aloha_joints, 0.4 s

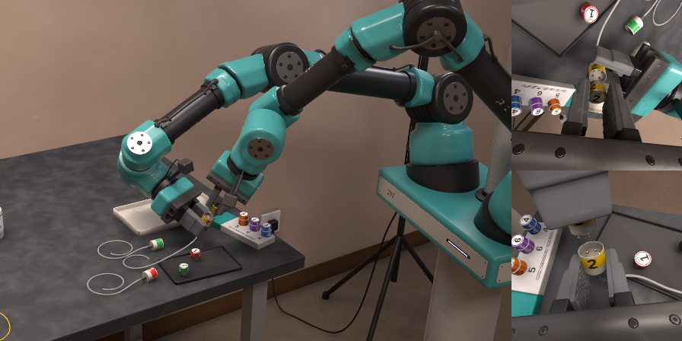R joints -7 72 47 32 94 58, 703 -24 57, -54 68 -50, 78 62 0, 21. L joints -21 46 100 -10 17 -104, 679 4 119, 30 -38 -87, 68 -55 48, 18. Camera 1223 1405 875, -37 -83 -41, -92 38 5
[-0.359, 0.796, 1.739, -0.168, 0.301, -1.820, 0.19, -0.121, 1.260, 0.822, 0.554, 1.642, 1.011, 0.22]

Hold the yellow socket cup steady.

[-0.357, 0.812, 1.717, -0.157, 0.320, -1.827, 0.00, -0.121, 1.261, 0.819, 0.552, 1.643, 1.011, 0.00]
